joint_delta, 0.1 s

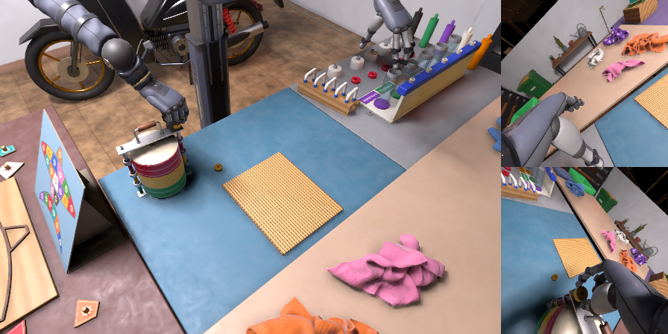R joints 55 94 -85 118 93 -27 -24, 391 -374 231, 0 0 -100, 78 62 0, 5, tips 2 32 125, 29 60 125, 6 45 69, -10 42 61, -21 41 55. L joints 69 29 -56 95 42 -91 50, 630 126 393, 0 0 -100, -100 0 0, 96, tips 15 12 123, 21 -106 124, 4 -106 125, -13 -107 122, -28 -104 102. Torso joints 818. Base. Camera 1056 -576 818, -53 37 -76, 56 83 1

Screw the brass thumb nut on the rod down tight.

R500501500501499500501495t514511497i494489495m500500500l500500500 L500500500501500500500500 B500500500
